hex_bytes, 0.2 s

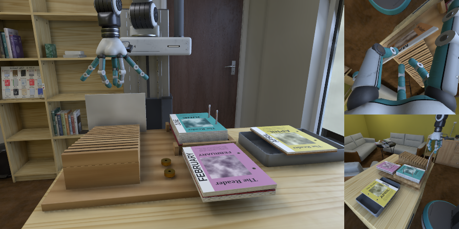R -203 96 784, 0 100 0, 14 0 -99, 36, tips 0 -26 146, 112 -36 130, 15 21 147, -15 21 147, -113 -37 129. Base. Camera 303, 0 26 96, 100 1 0

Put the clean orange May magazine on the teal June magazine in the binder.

7FC802888800800800C55800800800800800800800800800800800800800800800800800800
